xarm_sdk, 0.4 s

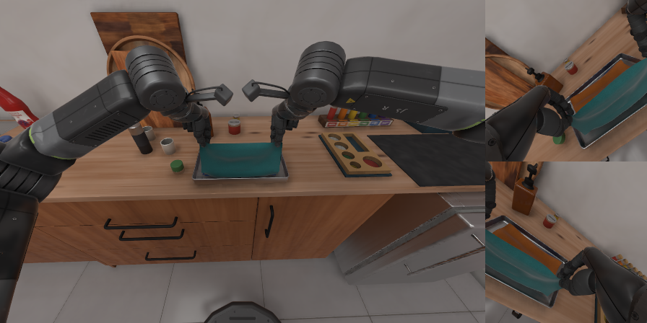R 525 -99 141, -1 0 -100, 100 2 -1, 0, tips 15 40 125, 25 49 125, 8 53 126, -10 43 56, -22 42 51. L 522 112 138, 0 0 -100, -100 7 0, 0, tips 16 -43 122, 24 -55 125, 6 -54 124, -10 -43 56, -22 -42 51. Base. Head 0 36. Camera 147 0 414, 73 0 -68, 0 -100 0
right.set_servo_cartesian([525.2, -99.4, 141.5, -179.7, 0.0, 91.4])
right.set_gripper_position(0)
right.move_thumb(14.6, 39.5, 125.2)
right.move_index(25.2, 49.4, 125.5)
right.move_middle(8.0, 53.1, 126.2)
right.move_ring(-9.7, 42.7, 55.5)
right.move_little(-21.7, 41.5, 50.5)
left.set_servo_cartesian([521.8, 111.6, 138.2, -179.9, 0.1, -94.1])
left.set_gripper_position(0)
left.move_thumb(15.7, -42.9, 122.3)
left.move_index(24.5, -54.7, 125.1)
left.move_middle(5.9, -54.0, 123.5)
left.move_ring(-9.9, -42.7, 56.0)
left.move_little(-22.1, -41.9, 51.1)
base.move(0.0, 0.0, 0.0)
head.move(-0.1, 35.5)

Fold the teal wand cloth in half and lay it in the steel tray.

right.set_servo_cartesian([527.2, -99.2, 139.7, -179.7, 0.0, 91.4])
right.move_thumb(17.2, 65.0, 114.7)
right.move_index(20.4, 37.9, 120.6)
right.move_middle(5.4, 40.5, 119.5)
right.move_ring(-9.8, 42.9, 55.2)
right.move_little(-20.9, 40.7, 51.3)
left.set_servo_cartesian([522.9, 111.6, 136.0, -179.9, 0.1, -94.1])
left.move_thumb(17.8, -58.6, 115.4)
left.move_index(21.8, -44.9, 121.1)
left.move_middle(6.1, -48.4, 121.1)
left.move_ring(-10.0, -42.4, 55.9)
left.move_little(-21.5, -41.1, 51.7)
head.move(0.0, 35.5)
